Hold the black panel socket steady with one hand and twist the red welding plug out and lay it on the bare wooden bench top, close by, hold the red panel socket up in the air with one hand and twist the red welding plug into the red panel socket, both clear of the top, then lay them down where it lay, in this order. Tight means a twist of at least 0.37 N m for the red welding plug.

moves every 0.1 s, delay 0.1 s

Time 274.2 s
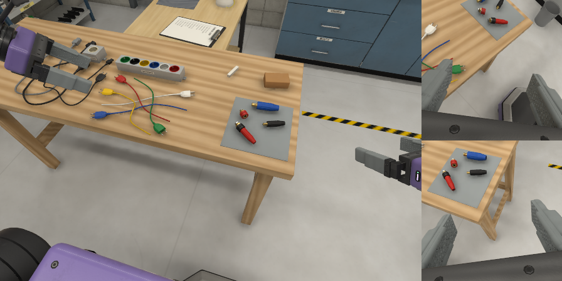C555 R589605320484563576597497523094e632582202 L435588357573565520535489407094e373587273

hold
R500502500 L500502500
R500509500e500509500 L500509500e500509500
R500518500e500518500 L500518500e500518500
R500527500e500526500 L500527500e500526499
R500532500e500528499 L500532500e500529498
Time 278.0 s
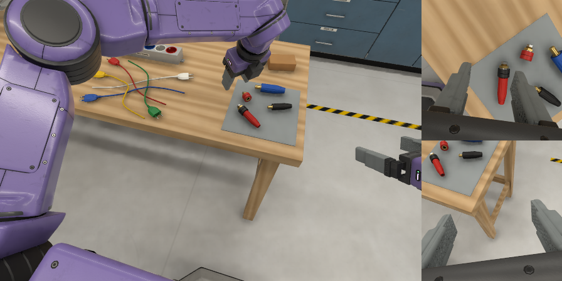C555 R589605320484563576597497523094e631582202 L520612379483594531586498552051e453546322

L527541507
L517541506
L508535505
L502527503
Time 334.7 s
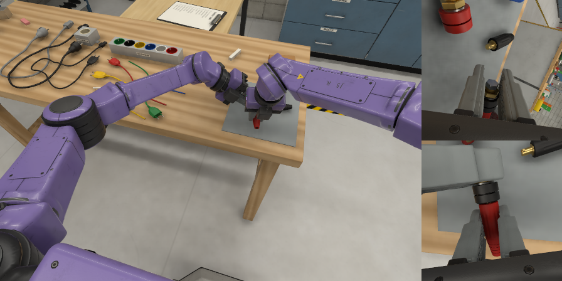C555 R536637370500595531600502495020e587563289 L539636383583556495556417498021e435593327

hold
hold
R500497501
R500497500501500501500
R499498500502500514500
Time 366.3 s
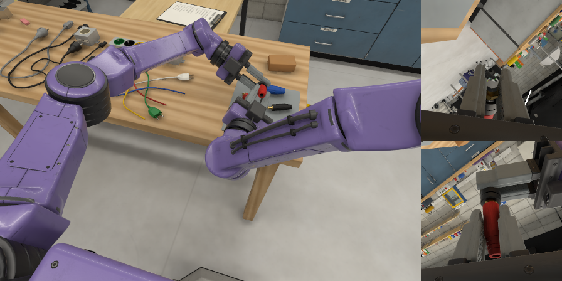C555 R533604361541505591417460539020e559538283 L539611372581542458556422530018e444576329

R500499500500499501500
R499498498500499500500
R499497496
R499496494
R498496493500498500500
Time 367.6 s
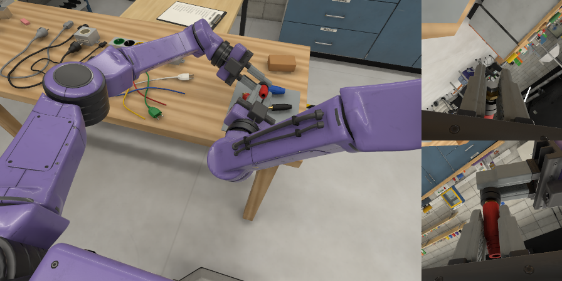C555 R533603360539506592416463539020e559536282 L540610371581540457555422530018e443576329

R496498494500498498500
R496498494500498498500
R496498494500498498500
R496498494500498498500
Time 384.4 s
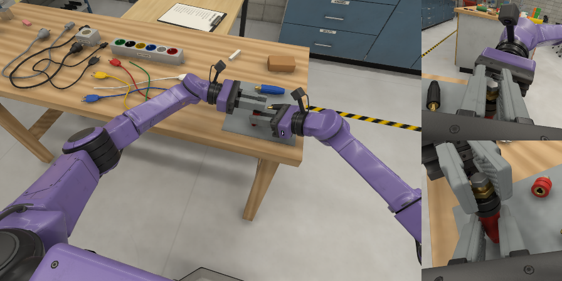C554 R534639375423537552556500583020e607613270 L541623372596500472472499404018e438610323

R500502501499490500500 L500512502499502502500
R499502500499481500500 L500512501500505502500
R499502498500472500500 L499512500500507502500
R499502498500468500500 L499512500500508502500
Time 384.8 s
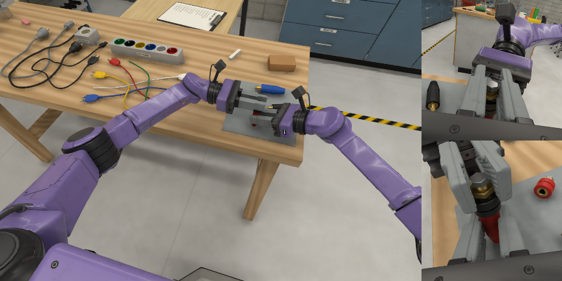C555 R534639374420538546550500587020e606612270 L541623371595500470470499405018e438610322

R499502497500467500500 L499512500500507503500
R499502498500470500500 L499512501500506502500
R499502498501479500500 L499512501500504502500
R499502499501488500500
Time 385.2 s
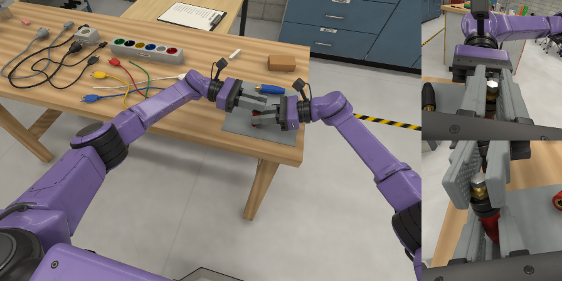C555 R534639372409537516518501598020e594606282 L541623370593500462462499407018e443608323

hold
hold
hold
L500512502500500502500
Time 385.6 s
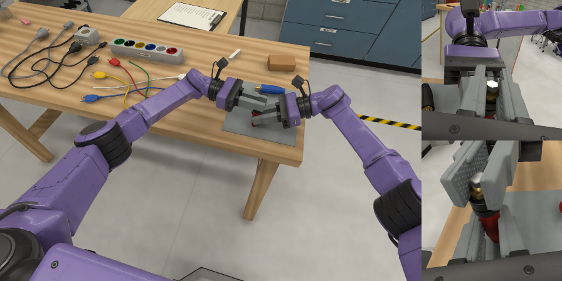C555 R534639372408537507508500600020e588602286 L541623370592500460460499408018e445607324

hold
hold
hold
R500501502500500500500
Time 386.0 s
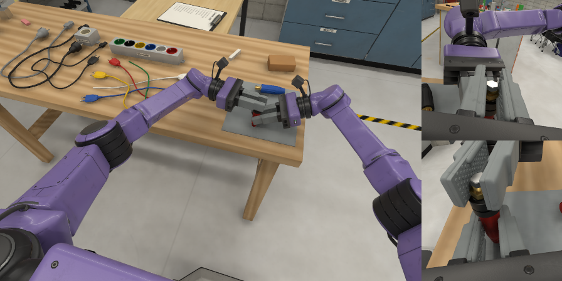C555 R534639372407537507508500600020e588602286 L541623370592500460460499408018e446607324

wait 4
R501501502500500500500
hold
hold
R501502502500500500515
hold
L499512502
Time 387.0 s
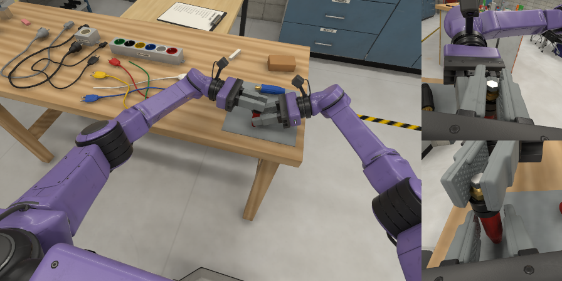C555 R534639372407537507508500600036e587602287 L541623370592500460460499408018e446607324

hold
R500502501
R500503502500506500500
R500503503500515500500
R501503504500525500500
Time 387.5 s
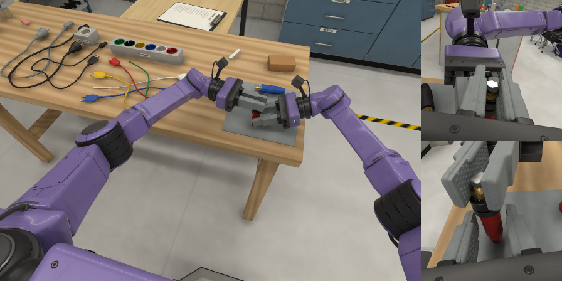C555 R534639372408538509510500599035e588603286 L541623370592500460460499408018e446607324

R502502505500537499500 L500512502
R503500506500545500500
R503498505501543501500
R503496504501537502500
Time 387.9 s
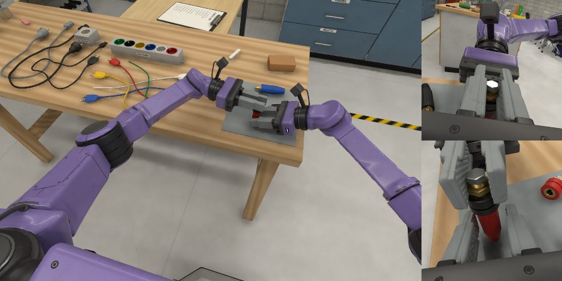C555 R534641374422540548552500585035e606611270 L541623370592500460460499408018e446607324

R503498503501530502500e522490484
R501498503501522502500
hold
R499499501501506502464
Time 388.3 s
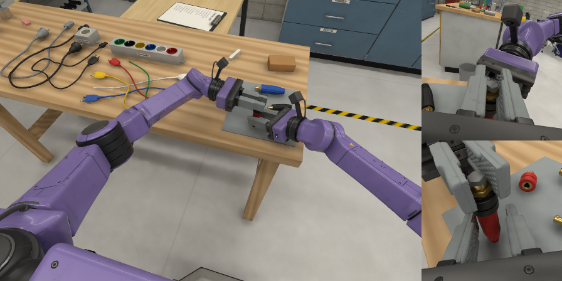C555 R535640374437538567572499569035e611609266 L541623370592500460460499408018e446607324

hold
hold
R501502502
R501503502499496500500
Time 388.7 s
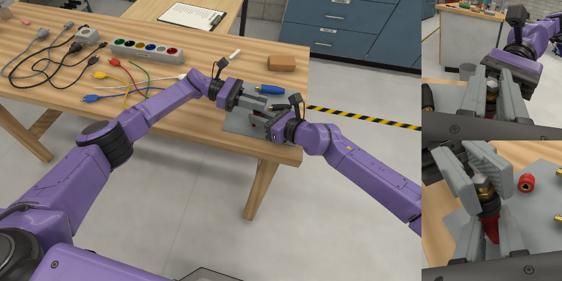C555 R534639374438537569575500567020e612608266 L541623370592500460460499408018e446607324

R501503502499490500500
R500503501499482499500
R499503500500473499500
R499503499500465500500
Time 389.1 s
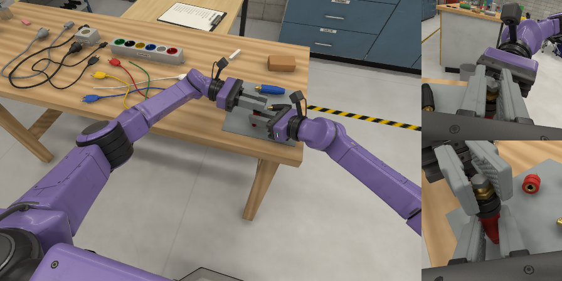C555 R534639374431538561566500575020e611609266 L541623371592500460460499408018e446607324

R498503498500460500500
R498503497500459501500
R498503497500462501500
R499503498500468501500
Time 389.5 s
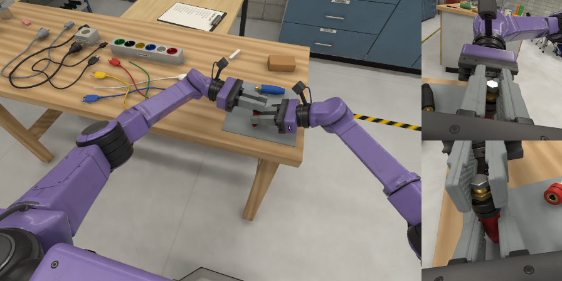C555 R534639373412538528531500595020e602609275 L541624371592500460460499408018e446607324

R499502499501479501500
hold
hold
hold
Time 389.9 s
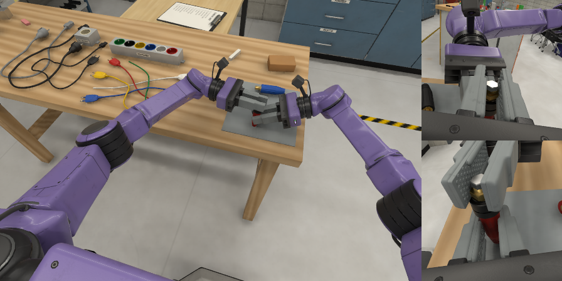C555 R534639372408538508509500600020e589602286 L541624370592500460460499408018e446607324

L499511502
R499502501500499500500
hold
hold
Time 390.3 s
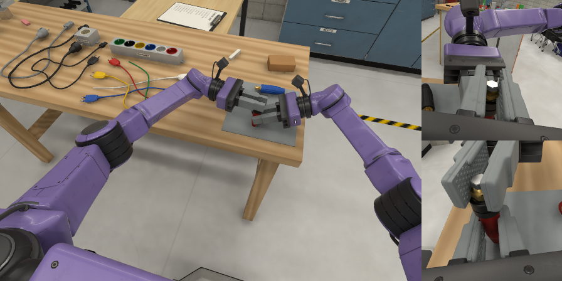C555 R534639372408538507508500600020e588602287 L541624370592500460460499408018e446607324

R499502501500499500516
hold
hold
R500502501
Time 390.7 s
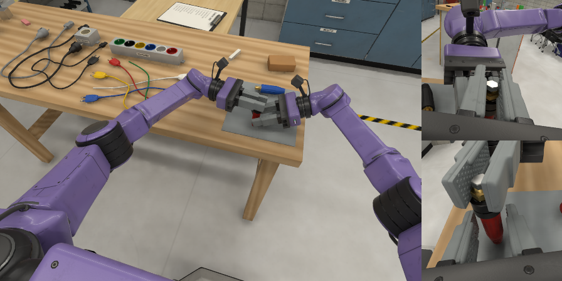C555 R533639372408538507507500600036e587602287 L541624370592500460460499408018e446607324

R500502501500502500500
R500503502500508500500
R501503504500516500500
R502502504500524500500
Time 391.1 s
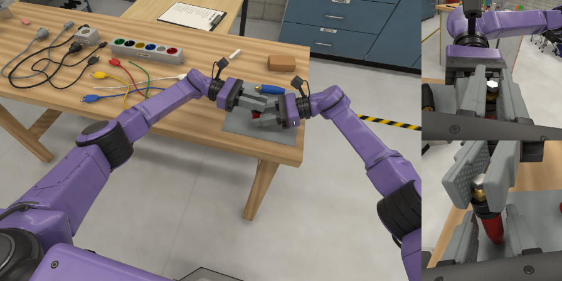C555 R533640372408538510511500599036e589603285 L541624370592500460460499408018e446607324

R502500504500529501500
R502499504500530501500
R502499504500527501500
R502499503500518501500
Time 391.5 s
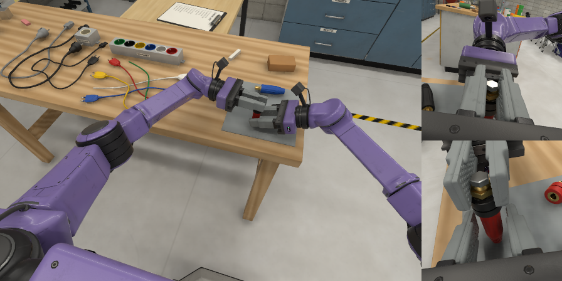C555 R534640373415538537540500592036e602609275 L541624370592500460460499408018e446607324

R501500502500510501464 L499511502
hold
hold
hold
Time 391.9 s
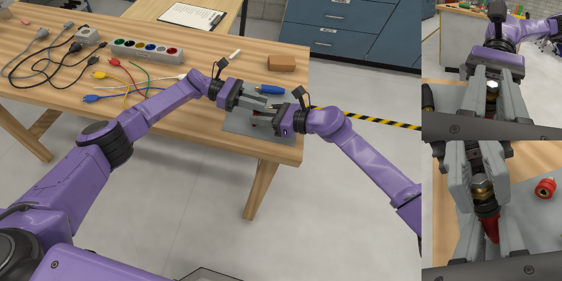C555 R534639373420538547551500586020e607611270 L541624370592500460460499408018e446607324

hold
hold
R500502501500496500500
R500502501500493500500
R499502500500490500500
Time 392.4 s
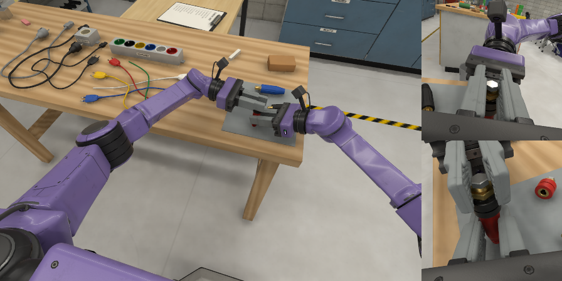C555 R534639373420538546550500587020e607611270 L541624370592500460460499408018e446607324

R499502500500490500500
R501502502500502500500 L500501502500500500500
hold
hold
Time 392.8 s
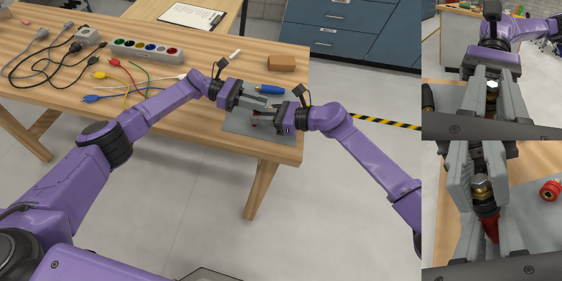C555 R534639373418538542546500589020e605610271 L541623370592500460460499408018e446607324

hold
hold
R500502501500497500500
R500502501500493500500
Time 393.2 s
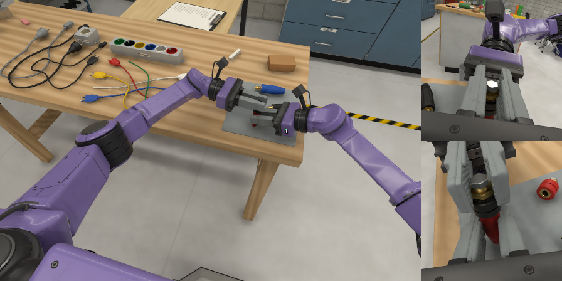C555 R534639373418538544547500588020e606610270 L541623370592500460460499408018e446607323

R500502500500488500500
R499502499500484500500
R499502499501483500500
R499502499501483500500
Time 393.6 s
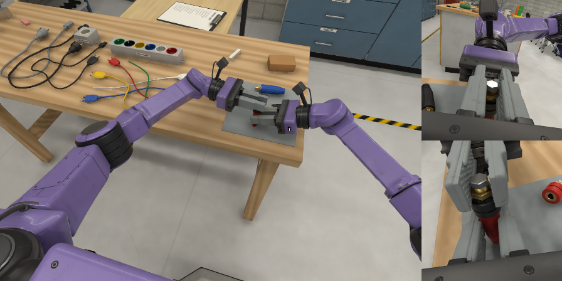C555 R534639373413538533536501593020e603609273 L541623370592500460460499408018e446607323

R499502499501487500500
R499501499500490500500
R499501500500494500500
hold
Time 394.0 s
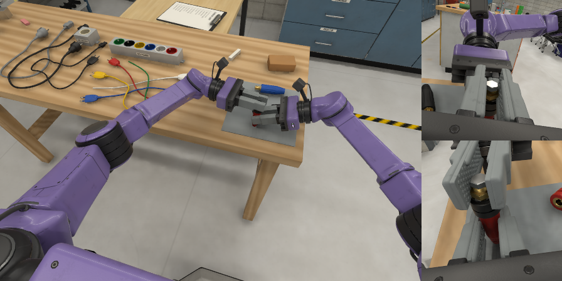C555 R534639372410538520521500598020e597606279 L541623370592499460460499408018e445607323

R499501500
hold
hold
R499502500500496500500
R499502499500492500500
